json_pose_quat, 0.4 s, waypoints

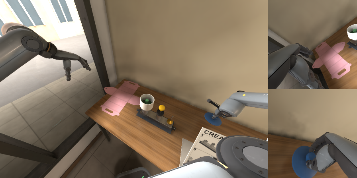R 316 -660 928, 1 -1 -100, 25 -97 1, 25, tips 17 27 123, 25 67 124, 6 68 124, -13 41 59. L 602 176 1235, 0 0 -100, -71 70 -1, 96, tips 17 13 122, 29 -106 123, 6 -107 125, -18 -107 121. Base. Camera 130 -19 1504, 71 -17 -69, -23 -97 0
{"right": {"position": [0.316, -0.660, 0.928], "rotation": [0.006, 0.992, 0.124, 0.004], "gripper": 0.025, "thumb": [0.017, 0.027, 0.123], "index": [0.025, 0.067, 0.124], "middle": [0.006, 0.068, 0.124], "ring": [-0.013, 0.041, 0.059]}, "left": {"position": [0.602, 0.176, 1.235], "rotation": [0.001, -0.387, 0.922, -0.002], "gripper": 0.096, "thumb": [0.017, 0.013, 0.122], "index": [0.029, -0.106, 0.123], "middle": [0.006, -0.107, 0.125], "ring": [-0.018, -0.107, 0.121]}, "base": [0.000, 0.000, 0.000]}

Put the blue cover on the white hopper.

{"right": {"position": [0.351, -0.578, 0.977], "rotation": [0.007, 0.992, 0.126, -0.002], "gripper": 0.010, "thumb": [0.018, 0.041, 0.119], "index": [0.025, 0.063, 0.123], "middle": [0.006, 0.061, 0.122], "ring": [-0.013, 0.042, 0.057]}, "left": {"position": [0.602, 0.177, 1.234], "rotation": [0.002, -0.387, 0.922, -0.001]}, "base": [0.000, 0.000, 0.001]}
